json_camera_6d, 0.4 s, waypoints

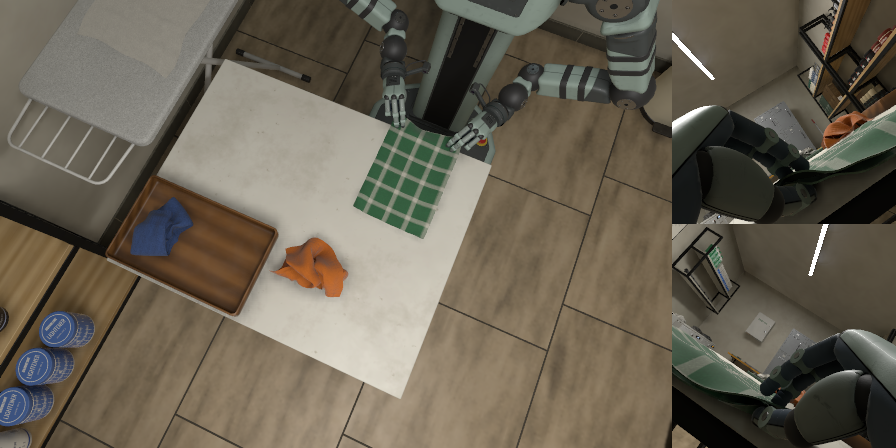R 161 -256 1165, 11 94 32, -20 33 -92, 7, tips 13 28 105, 20 48 105, 5 47 105, -8 34 56. L 290 -195 1146, -69 60 41, 29 -29 91, 6, tips 13 -27 105, 20 -46 106, 5 -46 105, -8 -34 55. Base. Camera 1065, -1 -27 -96
{"right": {"position": [0.161, -0.256, 1.165], "rotation": [0.975, -0.035, -0.221, -0.197, 0.333, -0.922], "gripper": 0.007, "thumb": [0.013, 0.028, 0.105], "index": [0.020, 0.048, 0.105], "middle": [0.005, 0.047, 0.105], "ring": [-0.008, 0.034, 0.056]}, "left": {"position": [0.290, -0.195, 1.146], "rotation": [-0.664, -0.747, -0.025, 0.288, -0.287, 0.914], "gripper": 0.006, "thumb": [0.013, -0.027, 0.105], "index": [0.020, -0.046, 0.106], "middle": [0.005, -0.046, 0.105], "ring": [-0.008, -0.034, 0.055]}, "base": [0.000, 0.000, 0.000]}

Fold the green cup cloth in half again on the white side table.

{"right": {"position": [0.161, -0.258, 1.159], "rotation": [0.975, -0.034, -0.220, -0.197, 0.333, -0.922], "gripper": 0.000, "thumb": [0.013, 0.037, 0.104], "index": [0.020, 0.039, 0.105], "middle": [0.005, 0.038, 0.105], "ring": [-0.008, 0.034, 0.056]}, "left": {"position": [0.290, -0.197, 1.140], "rotation": [-0.664, -0.747, -0.025, 0.289, -0.287, 0.914], "gripper": 0.000, "thumb": [0.013, -0.036, 0.104], "index": [0.020, -0.038, 0.104], "middle": [0.005, -0.039, 0.106], "ring": [-0.008, -0.034, 0.055]}, "base": [0.000, 0.000, 0.000]}
